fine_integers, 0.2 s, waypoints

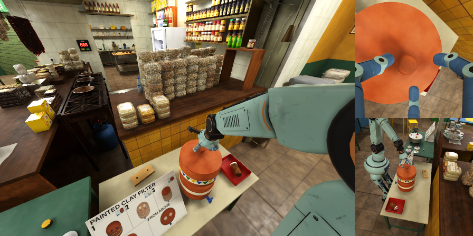R 394 -110 415, 41 -13 -90, 16 -96 21, 66, tips 0 -41 147, 36 21 146, -35 21 147. Base. Camera 52 176 889, 76 -31 -58, -38 -92 0
39400,-10989,41497,28857,3067,6071,6622,0,-4140,14667,3551,2055,14637,-3538,2052,14659,0,0,0

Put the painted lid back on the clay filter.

39469,-11011,45462,28619,3044,6480,8416,0,-5001,14662,4315,2529,14633,-4338,2532,14655,8,24,4
